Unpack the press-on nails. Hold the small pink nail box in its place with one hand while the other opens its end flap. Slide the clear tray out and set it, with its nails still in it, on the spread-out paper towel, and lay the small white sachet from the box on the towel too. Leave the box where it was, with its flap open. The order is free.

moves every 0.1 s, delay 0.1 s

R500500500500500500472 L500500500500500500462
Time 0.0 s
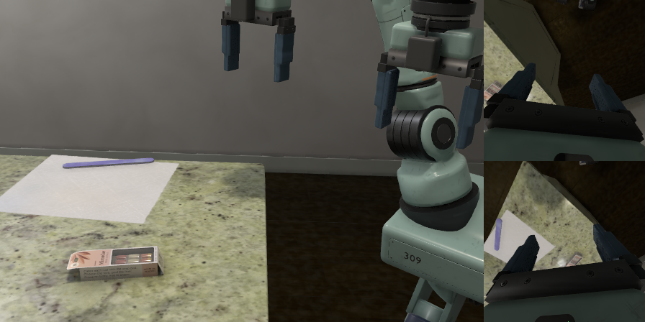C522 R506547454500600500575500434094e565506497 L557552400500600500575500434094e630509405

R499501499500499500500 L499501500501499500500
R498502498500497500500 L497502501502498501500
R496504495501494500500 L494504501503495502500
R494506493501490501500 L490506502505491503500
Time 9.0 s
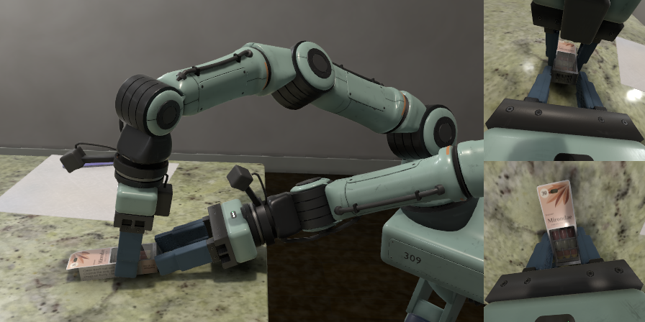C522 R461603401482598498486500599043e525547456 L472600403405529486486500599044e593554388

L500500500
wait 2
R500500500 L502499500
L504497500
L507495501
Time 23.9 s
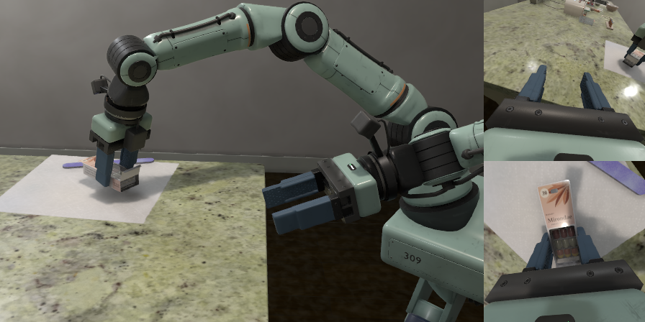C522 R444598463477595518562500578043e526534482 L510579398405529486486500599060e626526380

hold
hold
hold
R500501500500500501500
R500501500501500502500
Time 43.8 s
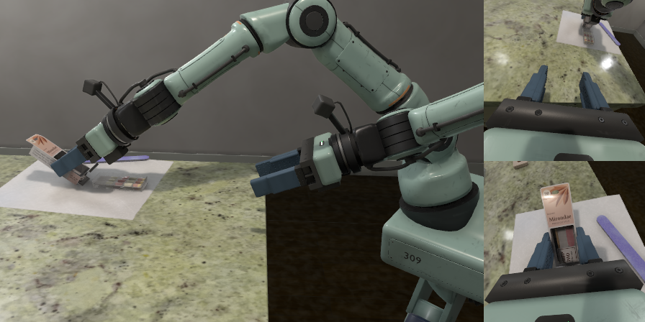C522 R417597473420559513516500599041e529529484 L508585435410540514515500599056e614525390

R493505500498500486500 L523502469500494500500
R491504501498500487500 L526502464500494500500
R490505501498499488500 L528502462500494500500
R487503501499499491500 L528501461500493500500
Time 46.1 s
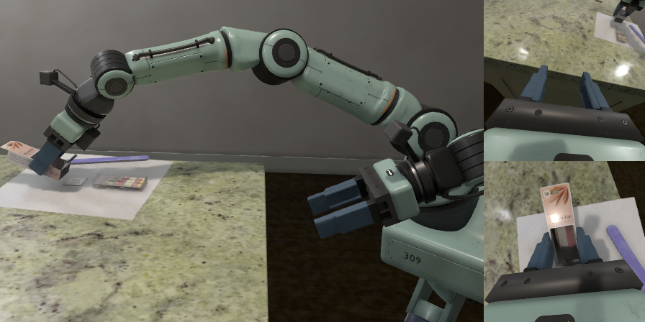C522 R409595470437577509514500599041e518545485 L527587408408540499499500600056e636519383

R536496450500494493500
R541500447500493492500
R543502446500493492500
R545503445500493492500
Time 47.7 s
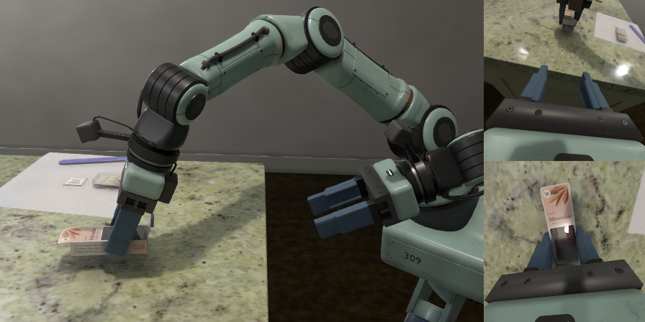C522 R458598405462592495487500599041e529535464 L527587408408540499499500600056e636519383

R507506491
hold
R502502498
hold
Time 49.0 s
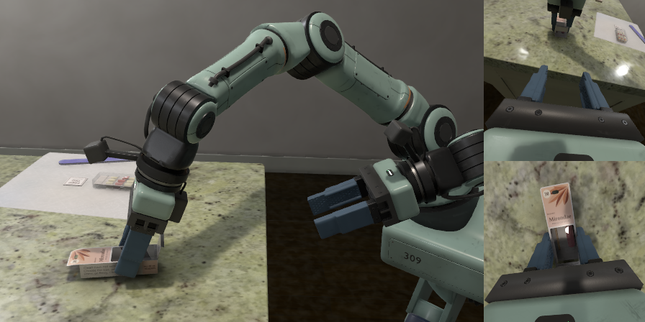C522 R461602401464593495486500599041e529536462 L527587408408540499499500600056e636519383

R500502500500500500523
R500500500500500500500
R500500500
hold
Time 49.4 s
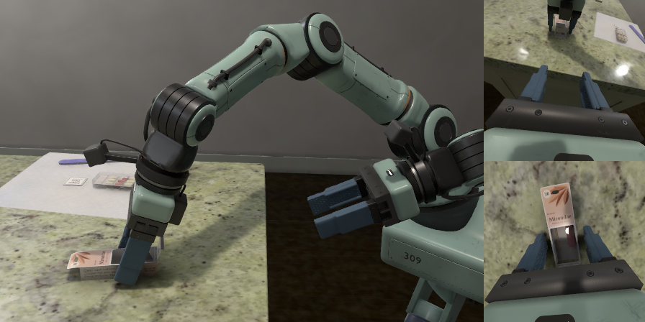C522 R461603401464593495486500599064e529537462 L527587408408540499499500600056e636519383

hold
R500496500
R500492500
R500483500
R500475500
R500467500
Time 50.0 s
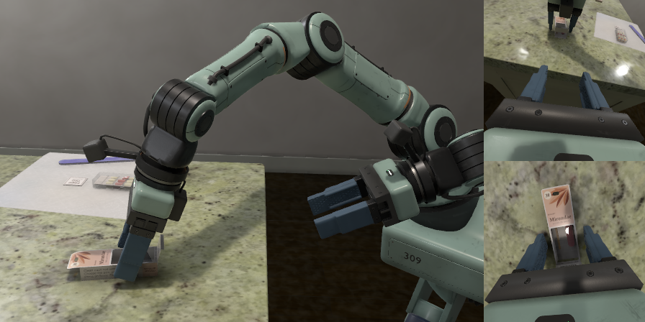C522 R461601401464593495486500599064e529536462 L527587408408540499499500600056e636519383

R500461500
R500461500
R501464500
R501472500
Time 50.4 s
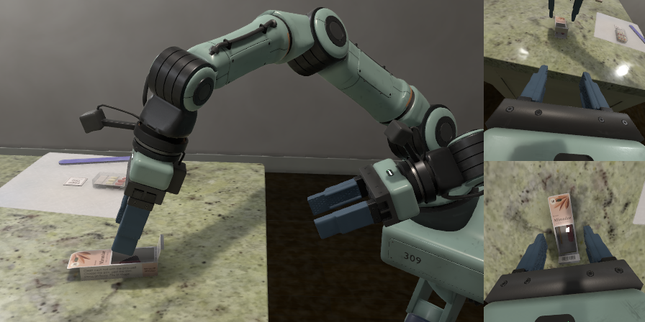C522 R461590401464593495486500599064e531534461 L527587408408540499499500600056e636519383

R500480500
hold
hold
R500498500
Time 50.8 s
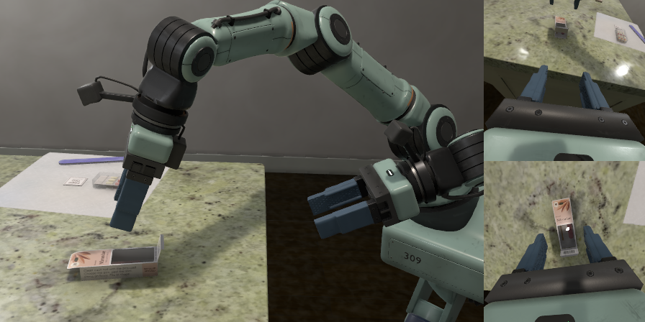C522 R461582401464593495486500599064e532534460 L527587408408540499499500600056e636519383

R500499500
hold
hold
hold
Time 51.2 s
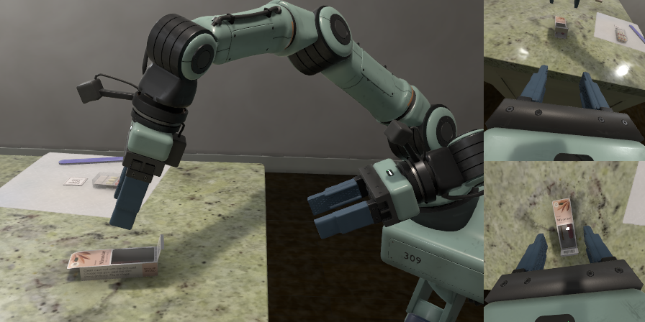C522 R461582401464593495486500599064e532534460 L527587408408540499499500600056e636519383

hold
hold
hold
hold
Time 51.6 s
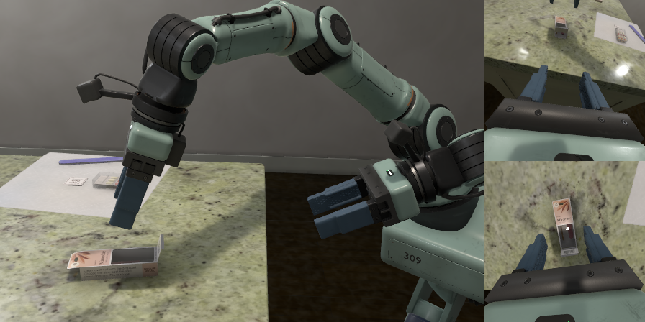C522 R461582401464593495486500599064e532534460 L527587408408540499499500600056e636519383

done
